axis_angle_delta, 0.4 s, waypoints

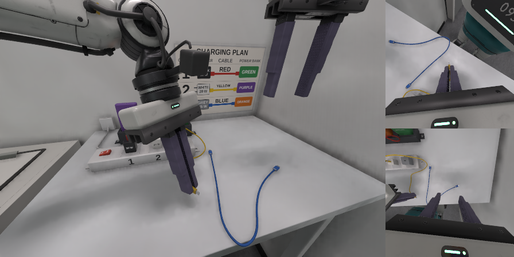R 420 -209 217, 0 0 -100, 0 -100 0, 58. L 340 -6 55, -18 -23 -96, -78 62 -1, 5. Base. Head -3 26. Camera 162 -5 262, 90 -5 -44, -5 -100 0

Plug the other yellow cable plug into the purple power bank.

right position: 0.0 0.0 0.0
left position: 2.4 1.6 7.2; rotation: 0.38 -0.41 -0.83 21.7; gripper: 0.0
base: 0.0 0.0 0.0
head: -0.1 0.0
